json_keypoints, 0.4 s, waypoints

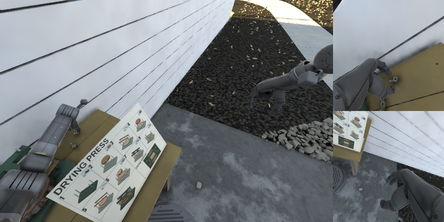R 399 -369 336, -17 -12 -98, 80 56 -21, 54, tips 15 12 124, 24 81 126, 6 81 126, -10 40 66, -21 39 60. L 533 512 55, 1 0 -100, -37 -93 0, 34, tips 15 -22 124, 23 -71 125, 7 -72 125, -10 -40 66, -21 -39 59. Base. Camera 71 -3 685, 68 -3 -73, -4 -100 0
{"right": {"points": [419.8, -355.1, 453.3, 369.7, -390.0, 343.7, 428.7, -348.8, 328.3], "thumb": [15.1, 12.5, 124.3], "index": [23.8, 81.4, 125.8], "middle": [5.9, 80.8, 125.7], "ring": [-9.9, 40.0, 65.8], "little": [-21.5, 39.2, 59.5]}, "left": {"points": [532.5, 511.7, 174.9, 523.3, 486.8, 54.8, 543.5, 536.7, 55.0], "thumb": [15.4, -22.4, 124.3], "index": [23.5, -70.5, 125.3], "middle": [6.5, -71.8, 125.0], "ring": [-9.7, -40.4, 66.0], "little": [-21.4, -39.1, 59.3]}, "base": [0.0, 0.0, 0.000]}

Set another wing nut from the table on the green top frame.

{"right": {"points": [420.2, -355.2, 453.2, 369.9, -390.1, 343.6, 428.9, -348.9, 328.2], "thumb": [15.2, 12.6, 124.3], "index": [23.8, 81.3, 125.8], "middle": [5.9, 81.0, 125.7], "little": [-21.2, 39.1, 59.1]}, "left": {"points": [534.2, 511.0, 174.9, 525.0, 486.4, 54.8, 545.0, 535.7, 54.9], "thumb": [15.2, -23.3, 124.3], "index": [23.5, -71.1, 125.3], "middle": [6.6, -71.1, 125.0], "ring": [-9.7, -39.7, 65.4], "little": [-20.9, -38.3, 58.4]}, "base": [0.2, -0.1, 0.000]}
